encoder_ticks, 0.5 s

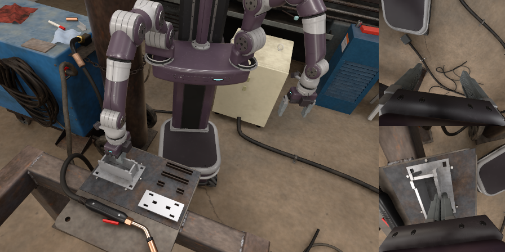R joints 16 42 26 82 -1 29 -83, 478 -309 728, 1 -1 -100, -93 37 -1, 6. L joints 42 -3 50 104 0 30 -42, 281 385 823, 0 0 -100, 0 100 0, 94. Torso joints 599. Base. Camera 1018 -122 1528, -67 7 -74, 2 100 8
2229,2522,2343,2984,2039,2384,1100,6,2524,2012,2615,3226,2049,2388,1572,94,599,0,0,2048

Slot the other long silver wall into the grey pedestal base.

2229,2532,2346,2980,2039,2375,1100,0,2524,2012,2615,3226,2049,2388,1572,94,599,0,0,2048
